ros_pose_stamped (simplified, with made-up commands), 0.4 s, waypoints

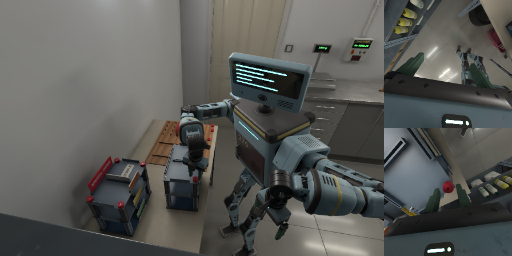R 436 59 279, 0 1 -100, -64 77 1, 39. L 286 392 317, 0 0 -100, 0 -100 0, 110. Base. Camera 694 672 1032, -30 -76 -58, -93 37 0
right_pose: {position: {x: 0.4363, y: 0.0586, z: 0.2792}, orientation: {x: -0.341, y: 0.940, z: 0.003, w: 0.001}}
right_gripper: {position: 0.0388}
left_pose: {position: {x: 0.2863, y: 0.3917, z: 0.3172}, orientation: {x: -1.000, y: -0.001, z: -0.001, w: 0.001}}
left_gripper: {position: 0.1100}
base: {forward: 0.0000, left: 0.0000, turn_left: 0.000}

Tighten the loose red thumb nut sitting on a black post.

right_pose: {position: {x: 0.4368, y: 0.0589, z: 0.2654}, orientation: {x: -0.440, y: 0.898, z: 0.003, w: 0.001}}
right_gripper: {position: 0.0394}
left_pose: {position: {x: 0.2863, y: 0.3917, z: 0.3171}, orientation: {x: -1.000, y: -0.001, z: -0.001, w: 0.001}}
base: {forward: 0.0000, left: -0.0001, turn_left: 0.000}
